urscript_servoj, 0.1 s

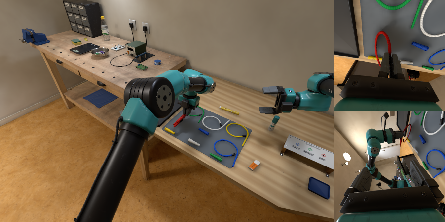R joints 15 49 57 58 91 -21, 727 -290 242, 6 98 -18, -1 -18 -98, 94. L joints -19 64 62 -20 69 7, 758 37 97, -9 4 -99, -39 -92 0, 6. Camera 53 15 708, 74 14 -65, 18 -98 0
servoj([0.2615, 0.8520, 1.0006, 1.0071, 1.5847, -0.3674]) # right
rq_move(0) # right
servoj([-0.3380, 1.1106, 1.0749, -0.3551, 1.2047, 0.1264]) # left
rq_move(238) # left

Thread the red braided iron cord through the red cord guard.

servoj([-0.3523, 1.0887, 1.2011, -0.3785, 1.0245, 0.1830]) # left
rq_move(255) # left
